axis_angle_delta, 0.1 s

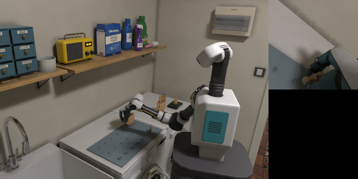R 543 -441 952, 0 0 -100, 94 -35 0, 9, tips 15 34 124, 24 57 126, 6 59 125, -10 41 58, -21 40 53. Base. Camera 141 981 1761, 21 -91 -35, -97 -24 3

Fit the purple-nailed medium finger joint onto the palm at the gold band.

position: -1.8 -1.9 4.7; rotation: 0.54 0.53 0.66 0.8; gripper: 0.0; thumb: 0.2 1.3 -0.4; index: -0.1 -0.7 -0.3; middle: -0.1 -0.6 -0.3; ring: 0.0 0.0 -0.1; little: 0.0 0.1 -0.1
base: 0.0 0.0 0.0
